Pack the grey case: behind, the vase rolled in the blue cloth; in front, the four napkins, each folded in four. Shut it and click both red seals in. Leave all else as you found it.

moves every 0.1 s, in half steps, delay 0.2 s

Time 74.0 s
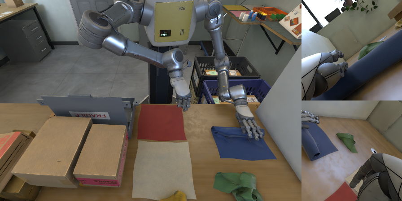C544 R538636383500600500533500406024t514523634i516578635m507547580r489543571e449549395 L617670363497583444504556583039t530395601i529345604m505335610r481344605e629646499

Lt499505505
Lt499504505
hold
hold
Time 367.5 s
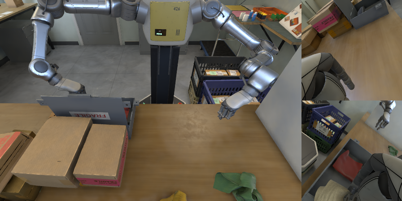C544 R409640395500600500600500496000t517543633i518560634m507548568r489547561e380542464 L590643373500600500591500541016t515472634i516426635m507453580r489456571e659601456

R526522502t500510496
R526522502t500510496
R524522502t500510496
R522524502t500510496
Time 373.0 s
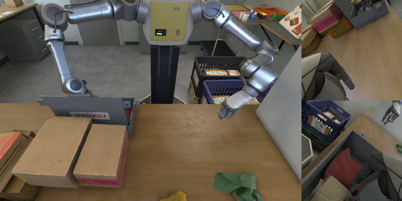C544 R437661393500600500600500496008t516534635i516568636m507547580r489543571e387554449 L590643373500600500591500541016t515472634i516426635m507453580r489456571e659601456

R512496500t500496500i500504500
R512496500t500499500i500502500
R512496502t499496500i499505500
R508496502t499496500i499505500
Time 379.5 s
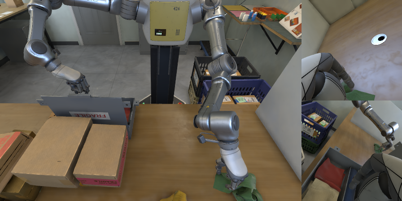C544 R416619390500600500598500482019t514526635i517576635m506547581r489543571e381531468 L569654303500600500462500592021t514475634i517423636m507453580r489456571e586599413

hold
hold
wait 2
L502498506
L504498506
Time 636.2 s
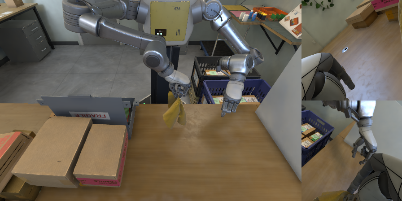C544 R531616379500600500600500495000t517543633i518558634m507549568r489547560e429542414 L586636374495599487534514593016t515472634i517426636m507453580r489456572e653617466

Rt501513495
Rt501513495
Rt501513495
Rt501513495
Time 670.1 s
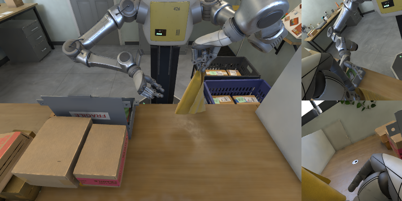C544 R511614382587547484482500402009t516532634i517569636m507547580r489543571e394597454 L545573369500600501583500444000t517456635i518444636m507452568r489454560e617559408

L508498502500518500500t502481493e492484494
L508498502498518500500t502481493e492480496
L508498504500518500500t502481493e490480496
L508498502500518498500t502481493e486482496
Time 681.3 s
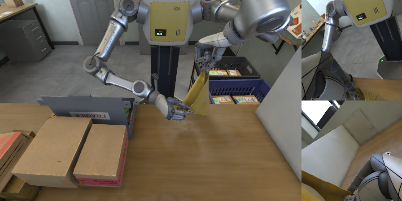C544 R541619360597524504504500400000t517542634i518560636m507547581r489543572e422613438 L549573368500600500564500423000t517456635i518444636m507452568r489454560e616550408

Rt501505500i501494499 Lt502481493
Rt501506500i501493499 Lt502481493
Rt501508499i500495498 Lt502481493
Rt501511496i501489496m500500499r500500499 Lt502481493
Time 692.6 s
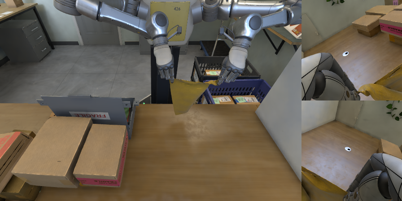C544 R523600389524597500499500400000t517543636i518557636m507549568r489547560e424527420 L574599383480598504520500598000t518455635i518444636m507452568r489454560e668549451

Rt503524491 L498498502t502482493e496578492
Rt503524491 Lt502482493e492584490
Rt503524491 Lt502482494e482594486
Rt503524491 Lt502482494e478598486
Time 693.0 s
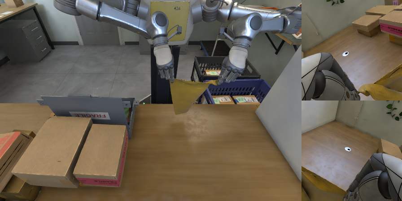C544 R523599388524597500499500400000t517543636i518557636m507549568r489547560e424527420 L574599383479598504520500598000t518455635i518444636m507452568r489454560e667564450

Rt503524491 Lt502482493e468598484
Rt503524491 Lt502482493e458602482
Rt503524491 Lt502482493e448602480
Rt503524491 Lt502482493e456578484
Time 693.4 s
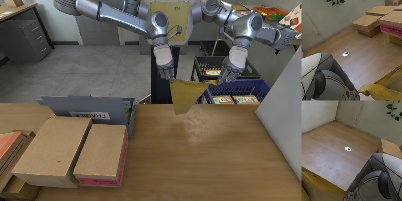C544 R523600389524597500499500400000t517543636i518557636m507549568r489547560e424527420 L574599383479598504520500598000t518455635i518444636m507452568r489454560e661586447

Rt503524491 Lt502482493
Rt503524491 Lt502482493
Rt503524491 Lt502482493
Rt503524491 Lt502482494
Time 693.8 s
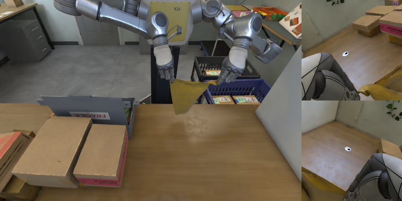C544 R523600388524597500499500400000t517543636i518557636m507549568r489547560e424527420 L574599383479598504519500598000t518455635i518444636m507452568r489454560e656595446

Rt503524491 Lt502482494
Rt503524491 Lt502482493
Rt503524491 L498498502500502498500t502482493
R496498502t503524491 L496498502500506498500t502482493
Rt503524491 L494498504500512496500t502482493
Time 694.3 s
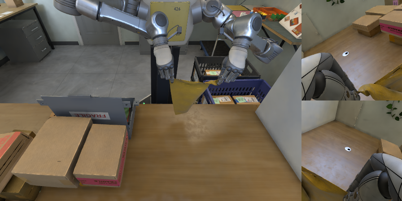C544 R523600389524597500499500400000t517543636i518557636m507549568r489547560e424527420 L574599383480598505520500598000t518455635i518444636m507452568r489454560e656595445

R496498502t503524491 L490498504500516494500t502482493
R494498502t503524491 L488498502500520494500t502482493
Rt503524491 L488498502502524494500t502482494
R494500502t503524491 L488498504502526492500t502482494
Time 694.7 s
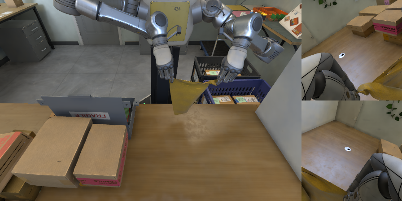C544 R522599388524597500499500400000t517543636i518557636m507549568r489547560e423527421 L573599384484599507531498595000t518455635i518444636m507452568r489454560e655593444

R494500502t503524491 L488496504500526492500t502482493
R494498502t503524491 L488496502500524492500t502482493
R494498502t503524491 L490498504500524492500t502482493
R494498502t503524491 L490498504500524492500t502482493
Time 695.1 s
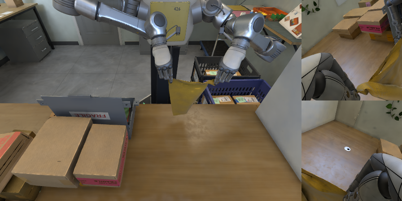C544 R521600388524597500499500400000t517543636i518557636m507549568r489547560e422528421 L571599384492599510548495587000t518455635i518444636m507452568r489454560e654590441

R494498502t503524491 L490498502500524492500t502482493
Rt503524491 L490498502500524492500t502482493
R496498502t503524491 L490498504502524494500t502482494
R496498502t503524491 L492498504502526494500t502482494
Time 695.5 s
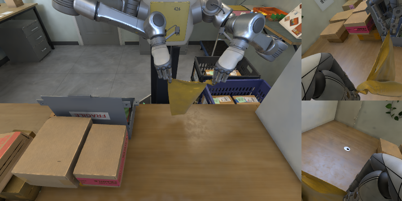C544 R520600388524597500499500400000t517543636i518557636m507549568r489547560e422528422 L569599384500599511563492577000t518455635i518444636m507452568r489454560e653588438

R496498502t503524491 L492496504500526492500t502482493
R496500502t503524491 L492498504500524492500t502482493
R496500502t503524491 L492498504500524492500t502482493
R496498502t503524491 L494498502500524492500t502482493
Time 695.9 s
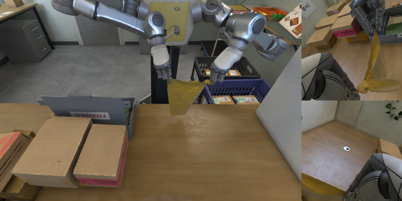C544 R520600388524597500499500400000t517543636i518557636m507549568r489547560e421528422 L568599385508599511576487564000t518455635i518444636m507452568r489454560e651585435

Rt503524491 L496498502500524492500t502482493
R498498502t503524491 L496498504498526494500t502482493
R498498500t503524491 L498498506496526496500t502482494e492504494
Rt503524491 L498496506494524498500t502482494
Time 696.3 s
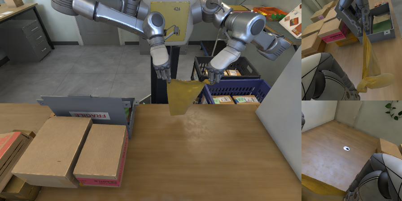C544 R519600388524597500499500400000t517543636i518557636m507549568r489547560e421528422 L567599385515599508586483548000t518455635i518444636m507452568r489454560e649583432

R496498502t503524491 L498498504492524500500t502482494
Rt503524491 L498500506492524500500t502482493
Rt503524491 L500498506494524498500t502482493
Rt503524491 L500498504494524498500t502482493
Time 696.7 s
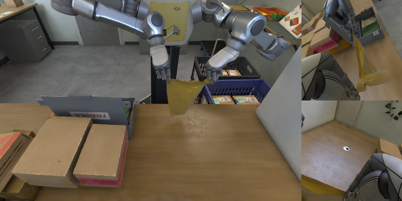C544 R519599388524597500499500400000t517543636i518557636m507549568r489547560e420528422 L567599385516599500593485533000t518455635i518444636m507452568r489454560e649584433

R498500500t503524491 L498498504492526500500t502482493
Rt503524491 L498498506492526500500t502482493
R498498502t503524491 L500498506492524500500t502482493
Rt503524491 L500498506492524500500t502482493
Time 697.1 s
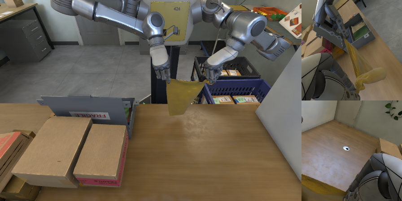C544 R519600388524597500499500400000t517543636i518557636m507549568r489547560e420528422 L567599385516598491598485515000t518455635i518444636m507452568r489454560e649584433

R498498502t503524491 L500498506492524498500t502482494
Rt503524491 L500498504494524498500t502482494
R496498500t503524491 L498498504494526500500t502482493
Rt503524491 L498498504492526500500t502482493
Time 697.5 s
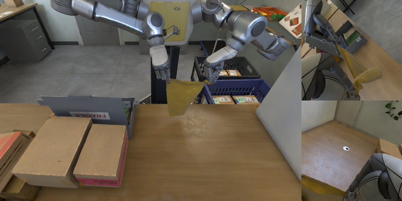C544 R518600388524597500499500400000t517543636i518557636m507549568r489547560e420528422 L567599386514597483599485498000t518455635i518444636m507452568r489454560e650584433

Rt503524491 L500500506492524498500t502482493
Rt503524491 L502498506492524498500t502482493
Rt503524491 L500498504492524500500t502482493
Rt503524491 L500498504494524502500t502482494
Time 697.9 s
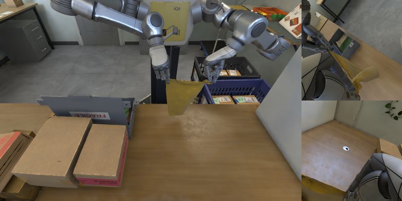C544 R518600387524597500499500400000t517543636i518557636m507549568r489547560e420528423 L567599386511596475597484480000t518455635i518444636m507452568r489454560e650584434

Rt503524491 L502498504494524504500t502482494
R500498500t503524491 L502498504494524506500t502482494
R500498500500498502500t503524491 L502500504494524510500t502482493
Rt503524491 L504500504494522510500t502482493
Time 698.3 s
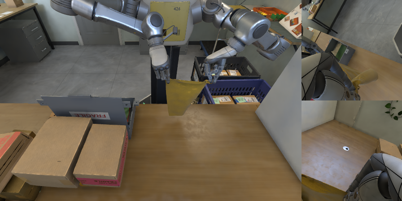C544 R518600387524597500499500400000t517543636i518557636m507549568r489547560e420528423 L567599386503595469592486464000t518455635i518444636m507452568r489454560e651585435

Rt503524491 L504498504496522510500t502482493
Rt503524491 L504498502496524510500t502482493
R500498502500498502500t503524491 L504500502496524510500t502482493
Rt503524491 L506500502494522512500t502482493
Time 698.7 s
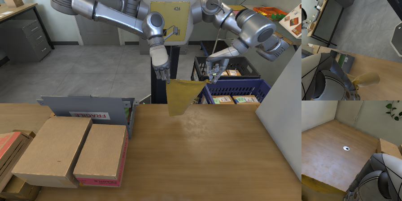C544 R518600387523597500500500400000t517543636i518557636m507549568r489547560e420527423 L568599386487593466584492447000t517455635i518444636m507452568r489454560e652587437

R500498500t503524491 L506498502494522512500t502482494
R500500502t503524491 L506498504496524510500t502482494
R500500502500498500500t503524491 L506498502496524510500t502482494
R500498502t503524491 L506500502494522510500t502482493
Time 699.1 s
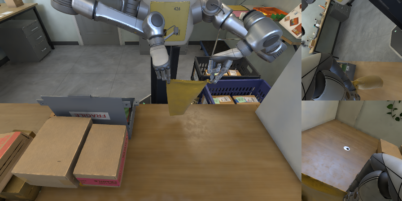C544 R519600387522597501501500400000t517543636i518557636m507549568r489547560e421527422 L568599386475590465576496435000t517455635i518444636m507452568r489454560e652590439

R502498502t503524491 L506500502494522510500t502482493
R502498502498498502500t503524491 L506500502496524510500t502482493
Rt503524491 L508498500496524510500t502482493
R500498500t503524491 L508498500494522510500t502482493
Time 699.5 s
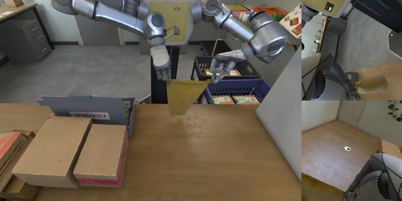C544 R519600387522598501503500400000t517543636i518557636m507549568r489547560e421527422 L569599386462586468563499423000t517455635i518444636m507452568r489454560e652592439

Rt503524491 L508500502494522508500t502482494
R502498502500498500500t503524491 L508500502496524508500t502482494
Rt503524491 L506498502496524510500t502482494
R500498500t503524491 L506500500496522510500t502482493e494500492
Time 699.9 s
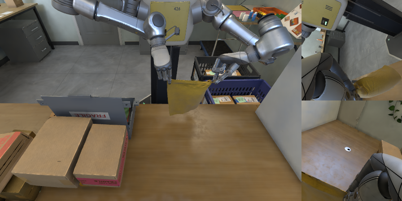C544 R520600387521598501503500400000t517543636i518557636m507549568r489547560e422527422 L571599386450582472549500413000t517455635i518444636m507452568r489454560e650594439

R500498500500500502500t503524491 L506500500496518508500t502482493e502486494
R500498502t503524491 L504498500496514506500t502482493
Rt503524491 L504498502498510504500t502482493
Rt503524491 Lt502482493
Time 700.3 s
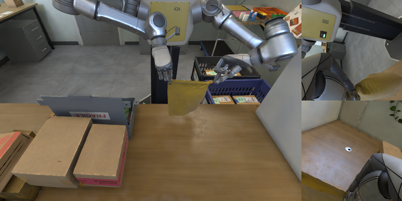C544 R520600386520598501504500400000t517543636i518557636m507549568r489547560e423527421 L572599386441577477536501407000t517455635i518444636m507452568r489454560e650593438

R498498502t503524491 L500498502500502500500t502482494
Rt503524491 Lt502482494
Rt503524491 Lt502481494
Rt503524491 Lt502482493
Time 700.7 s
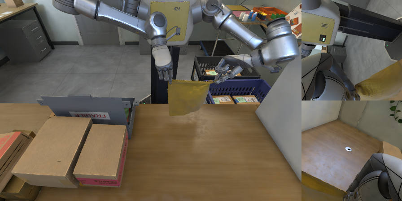C544 R521600386520598501504500400000t517543636i518557636m507549568r489547560e423527421 L572599386439577479534501406000t517455635i518444636m507452568r489454560e650593438

Rt503524491 Lt502482493
Rt503524491 Lt502482493
R498498502500498500500t503524491 Lt502482493
Rt503524491 Lt502482493
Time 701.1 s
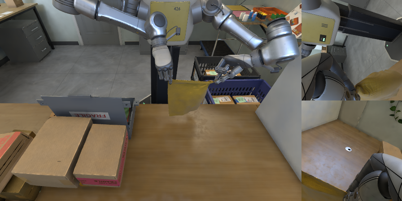C544 R521600386520598501504500400000t517543636i518557636m507549568r489547560e423527421 L572599386439577479534501406000t517455635i518444636m507452568r489454560e650593438

Rt503524491 Lt502482493
Rt503524491 Lt502482494
Rt503524491 Lt502482494
Rt503524491 Lt502481494
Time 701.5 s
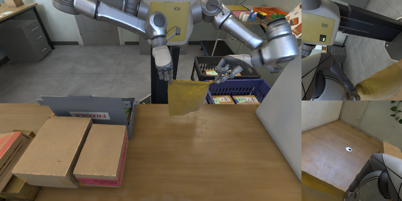C544 R521600386520598501505500400000t517543636i518557636m507549568r489547560e423527421 L572599386439577479534501406000t517455635i518444636m507452568r489454560e650593438

Rt503524491 Lt502482493
Rt503524491 Lt502482493
Rt503524491 Lt502482493
Rt503524491 Lt502482493
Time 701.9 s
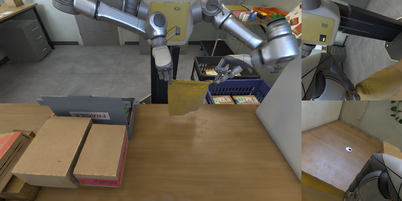C544 R521600386520598501505500400000t517543636i518557636m507549568r489547560e423527421 L572599386439577479534501406000t517455635i518444636m507452568r489454560e650593438

Rt503524491 Lt502482493
Rt503524491 Lt502482493
Rt503524491 Lt502482494
Rt503524491 Lt502482494
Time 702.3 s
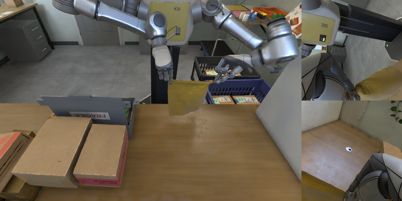C544 R521600386520598501505500400000t517543636i518557636m507549568r489547560e423527421 L572599386439577479534501406000t517455635i518444636m507452568r489454560e650593438

Rt503524491 Lt502481494
Rt503524491 Lt502482493
Rt503524491 Lt502482493
Rt503524491 Lt502482493
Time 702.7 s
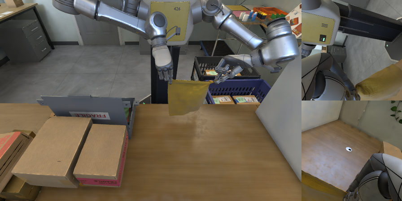C544 R521600386520598501505500400000t517543636i518557636m507549568r489547560e423527421 L572599386439577479534501406000t518455635i518444636m507452568r489454560e650593438

Rt503524491 Lt502482493
Rt503524491 Lt502482493
Rt503524491 Lt502482493
Rt503524491 Lt502482494
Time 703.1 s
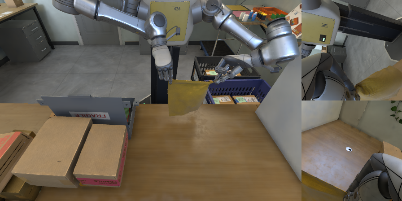C544 R521600386520598501505500400000t517543636i518557636m507549568r489547560e423527421 L572599386439577479534501406000t517455635i518444636m507452568r489454560e650593438

Rt503524491 Lt502482494
Rt503524491 Lt502481494
Rt503524491 Lt502482493
Rt503524491 L500498504498502502500t502482493
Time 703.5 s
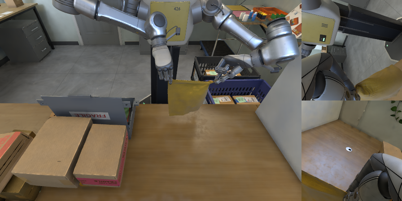C544 R521600386520598501505500400000t517543636i518557636m507549568r489547560e423527421 L572599386439577479534501406000t518455635i518444636m507452568r489454560e650593438

R496498500500498500500t503524491 L500498506496502506500t502482493
R498498498500496500500t503524491 L502498506496504508500t502482493
R498498498500496500500t503524491 L502498506496504512500t502482493
R498498498500494502500t503524491 L502500506496506514500t502482493e504512512
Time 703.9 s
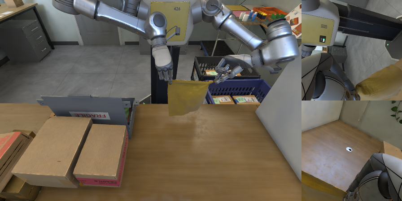C544 R521600386520598502506500400000t517543636i518557636m507549568r489547560e422527421 L572599386436574478532500405000t517455635i518444636m507452568r489454560e650594439

R498498498498494502500t503524491 L504502508496506516500t502482494
R498498496498494502500t503524491 L504500508494506516500t502481494
R498498496500494502500t503524491 L504500508494506516500t502481494
R496496496500494500500t503524491e500492504 L504500508496506516500t502482493
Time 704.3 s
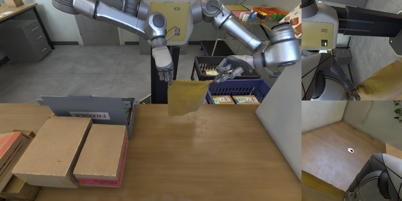C544 R521600385519598502510500401000t517543636i518557636m507549568r489547560e422526422 L573600387427565479529501404000t517455635i518444636m507452568r489454560e651598442

R496496496500494500500t503524491e498492504 L504500508496506516500t502482493
R498498496498494502500t503524491 L502500508494506516500t502482493
R498498498t503524491 L502500506496506512500t502482493
R498498500500496500500t503524491 L502500504498504508500t502482493
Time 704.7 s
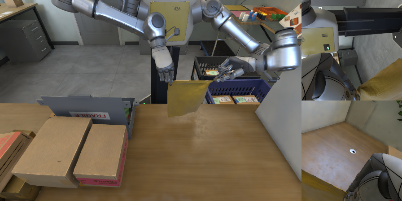C544 R520599384517598503515500401000t517543636i518557636m507549568r489547560e422525422 L573599389419554480524500403000t517455635i518444636m507452568r489454560e651602445

R496498500t503524491 L500498504498502506500t502482493
Rt503524491 Lt502482493
Rt503524491 Lt502482493
Rt503524491 Lt502482494
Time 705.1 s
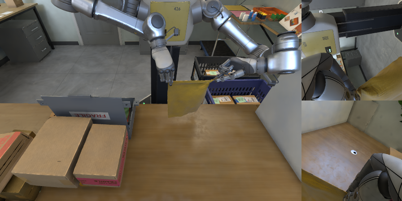C544 R520599383517598503516500401000t517543636i518557636m507549568r489547560e422525422 L573600389416550481523501403000t517455635i518444636m507452568r489454560e651604446

R498500502t503524491 Lt502482494
Rt503524491 Lt502482494
Rt503524491 Lt502482493
Rt503524491 Lt502482493
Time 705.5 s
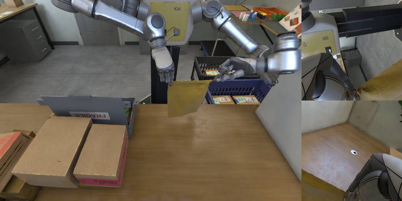C544 R520600383517598503516500401000t517543636i518557636m507549568r489547560e422525422 L573600389416550481523501403000t518455635i518444636m507452568r489454560e651604446

Rt503524491 Lt502482493
Rt503524491 Lt502482493
Rt503524491 Lt502482493
R498498502t503524491 Lt502482493
